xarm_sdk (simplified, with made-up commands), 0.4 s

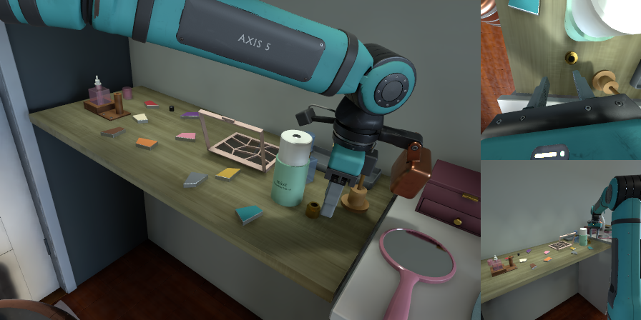R 639 -381 63, -3 8 -100, 92 40 0, 47. Camera 176 -579 409, 64 58 -50, 70 -71 7
arm.set_servo_cartesian([639.4, -380.6, 62.8, 179.7, -4.6, 113.6])
arm.set_gripper_position(362)

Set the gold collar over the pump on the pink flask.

arm.set_servo_cartesian([647.8, -358.6, 60.7, 179.8, -11.5, 65.5])
